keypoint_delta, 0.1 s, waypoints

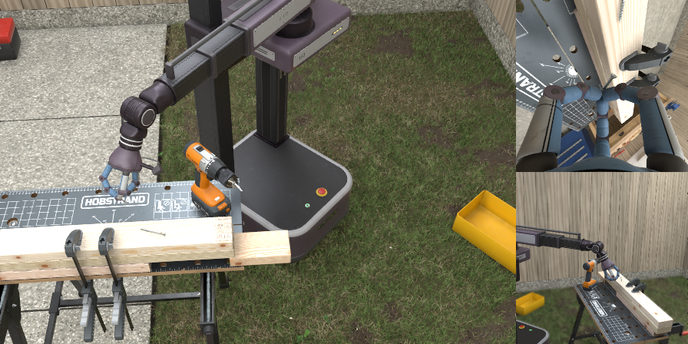R -399 1204 1038, -31 83 -46, -62 -54 -57, 2, tips 0 -10 132, 7 5 133, -7 5 133. Camera 2145, -1 73 68, 100 1 0

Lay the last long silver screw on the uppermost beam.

R555499476495496498505500500t500504497i496496497m504496496
